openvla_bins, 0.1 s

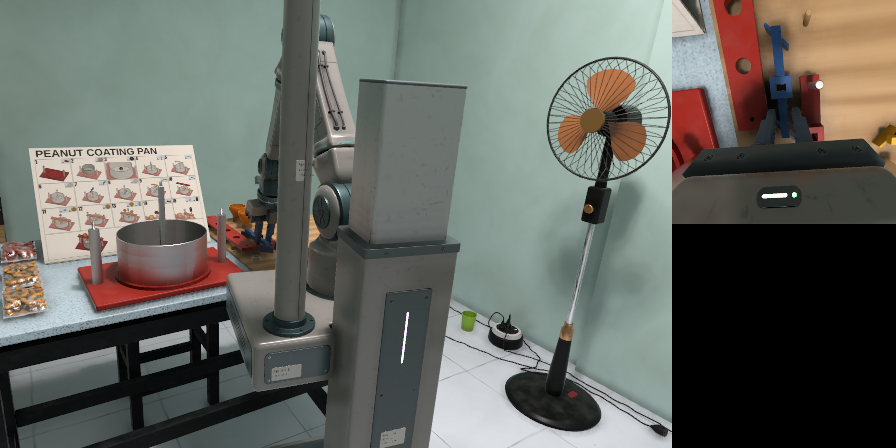R -206 42 1360, -20 85 48, 83 -11 54, 22. Base. Camera 489, 7 -95 -29

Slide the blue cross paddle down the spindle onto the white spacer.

128 128 128 128 128 128 1 128 128 128
